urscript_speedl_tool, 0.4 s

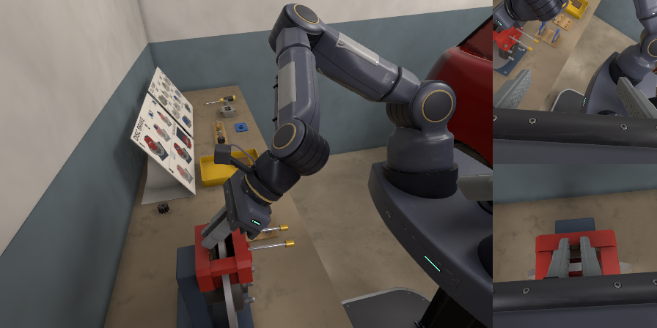R -92 374 331, -71 70 -12, -17 0 99, 13. L 229 140 205, -25 63 74, 83 -24 49, 110. Base. Camera 1400, -4 56 83, 100 7 0

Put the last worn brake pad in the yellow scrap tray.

speedl(in_tool([0.106, 0.008, -0.105, 0.00, 0.00, 0.00]), a=5) # right
rq_move(255) # right
speedl(in_tool([0.000, 0.000, 0.000, 0.00, 0.00, 0.00]), a=5) # left
rq_move(0) # left
set_base([0.000, 0.000, 0.000])
